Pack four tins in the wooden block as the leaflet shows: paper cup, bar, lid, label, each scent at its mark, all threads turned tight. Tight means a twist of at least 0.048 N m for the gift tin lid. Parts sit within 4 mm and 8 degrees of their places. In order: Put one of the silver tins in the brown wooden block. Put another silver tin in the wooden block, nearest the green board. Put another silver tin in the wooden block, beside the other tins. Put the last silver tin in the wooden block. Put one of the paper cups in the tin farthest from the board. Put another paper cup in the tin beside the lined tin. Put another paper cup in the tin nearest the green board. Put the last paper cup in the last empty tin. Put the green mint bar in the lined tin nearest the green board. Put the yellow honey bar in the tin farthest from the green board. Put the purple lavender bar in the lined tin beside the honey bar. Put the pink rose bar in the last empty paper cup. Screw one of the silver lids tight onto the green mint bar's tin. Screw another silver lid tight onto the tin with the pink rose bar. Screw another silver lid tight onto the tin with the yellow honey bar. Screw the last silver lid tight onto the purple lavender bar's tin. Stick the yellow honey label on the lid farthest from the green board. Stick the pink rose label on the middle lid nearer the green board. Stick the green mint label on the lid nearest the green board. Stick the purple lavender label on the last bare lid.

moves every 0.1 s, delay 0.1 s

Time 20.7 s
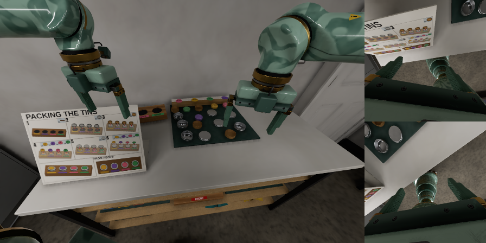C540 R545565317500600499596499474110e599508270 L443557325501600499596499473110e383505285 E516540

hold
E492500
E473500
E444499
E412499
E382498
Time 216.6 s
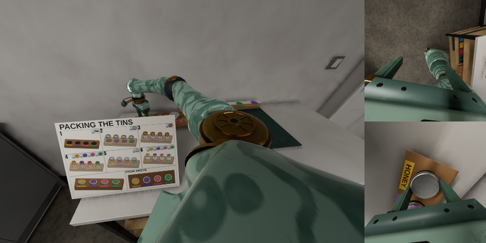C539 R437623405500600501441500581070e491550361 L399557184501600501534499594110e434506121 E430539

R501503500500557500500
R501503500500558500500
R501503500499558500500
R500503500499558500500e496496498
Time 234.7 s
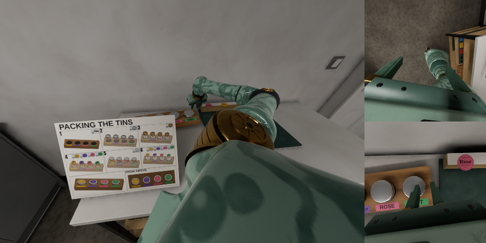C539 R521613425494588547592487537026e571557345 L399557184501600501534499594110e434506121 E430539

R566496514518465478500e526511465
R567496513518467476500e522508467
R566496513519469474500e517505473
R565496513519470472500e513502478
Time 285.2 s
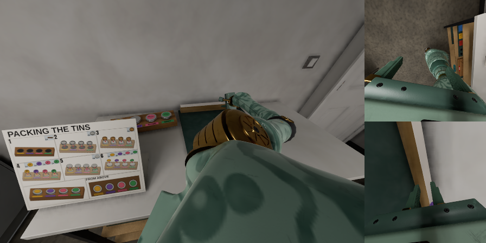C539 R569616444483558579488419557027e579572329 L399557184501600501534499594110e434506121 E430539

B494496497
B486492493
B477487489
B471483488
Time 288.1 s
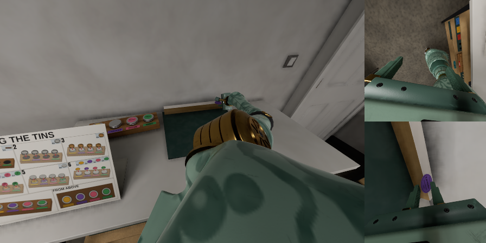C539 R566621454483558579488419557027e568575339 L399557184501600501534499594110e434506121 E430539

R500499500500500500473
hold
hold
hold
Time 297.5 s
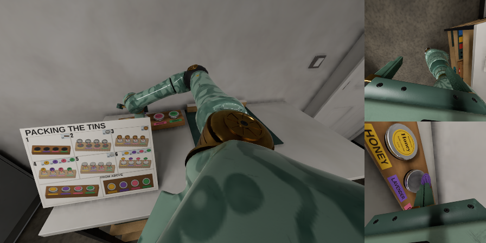C539 R437614404486575564480434573000e510543366 L399557184501600501534499594110e434506121 E430539

R500505499481500495500
R501504499477500494500
R500503499475500494500
R500503499474500494500
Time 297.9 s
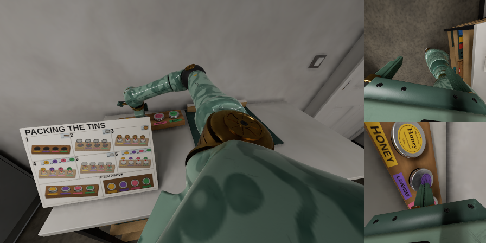C539 R437616404492589545476455586000e507542365 L399557184501600501534499594110e434506121 E430539

R500502499475500494500
R499502498477500494500
R499502498483500496500
R500502499489500498500
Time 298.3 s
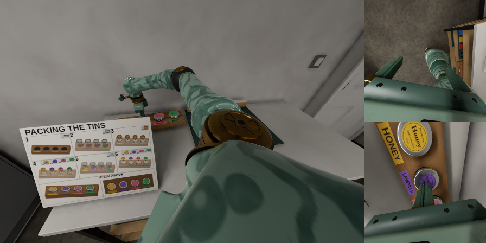C539 R437617404501599512474489596000e497544363 L399557184501600501534499594110e434506121 E430539

R501502500494500499500
R501503500
R500504500
R500504500
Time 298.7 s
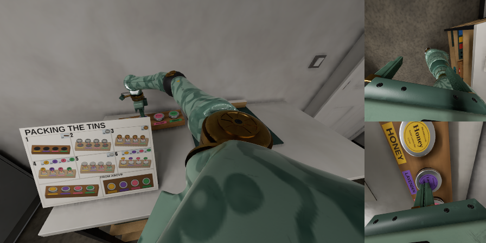C539 R437619404503600500474500597000e491546361 L399557184501600501534499594110e434506121 E430539

hold
hold
R500503500500500500513
R500504500
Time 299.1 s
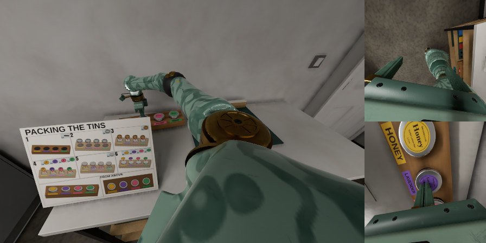C539 R437619404503600501474500597000e491547361 L399557184501600501534499594110e434506121 E430539

R500505500500500502500
R499504501500500504528
hold
hold
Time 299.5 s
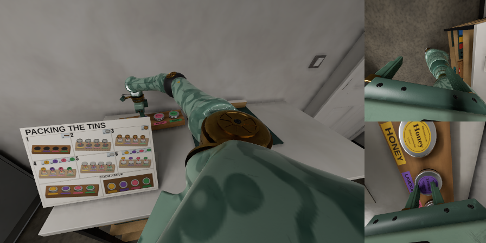C539 R437621404501600500474500597042e492547361 L399557184501600501534499594110e434506121 E430539

hold
hold
R501501500
hold
R501498500499500500500
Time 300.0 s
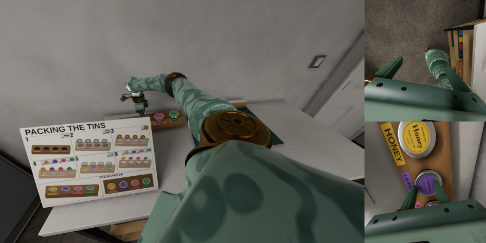C539 R436621404500600501474499597042e492547362 L399557184501600501534499594110e434506121 E430539

R501496499499500500471
R502496492
R504498486
R504502489
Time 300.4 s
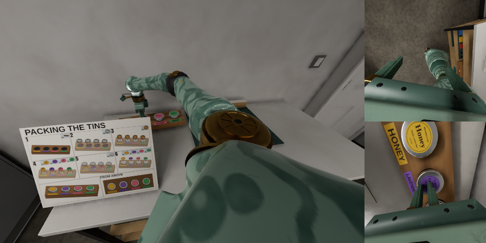C539 R437620402500600500474500596013e494547362 L399557184501600501534499594110e434506121 E430539

R501505496
hold
hold
R500499500
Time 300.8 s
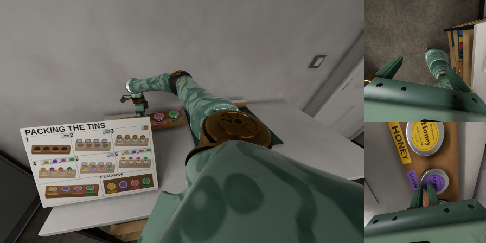C539 R438621400500600500474500597013e496546363 L399557184501600501534499594110e434506121 E430539

R499496501
R492496509
R486498516
R489503512
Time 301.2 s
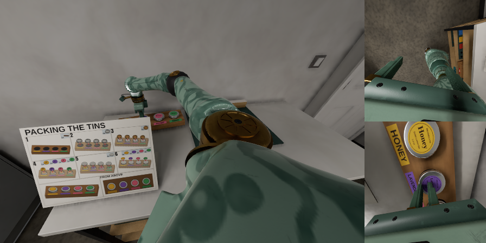C539 R435620403500600500474500597013e494547362 L399557184501600501534499594110e434506121 E430539

R495505505
R500503501
hold
R501499500
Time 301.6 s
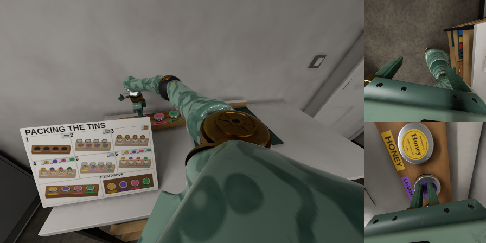C539 R433621405500600500474500597013e487549359 L399557184501600501534499594110e434506121 E430539

R502496501
R511496503e511493505
R518498505
R516502504
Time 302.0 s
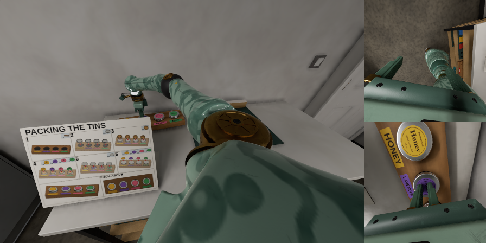C539 R436620406500600500474500597013e489548360 L399557184501600501534499594110e434506121 E430539

R506505501
hold
hold
R500502500
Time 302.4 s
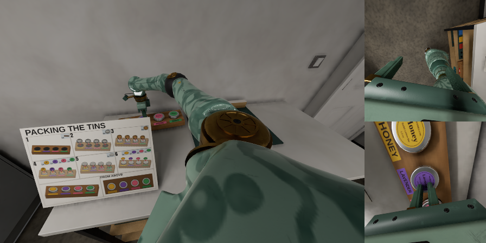C539 R439621406500600500474500597013e492548362 L399557184501600501534499594110e434506121 E430539

hold
R500499500
R500486499
R501469498
R504455492
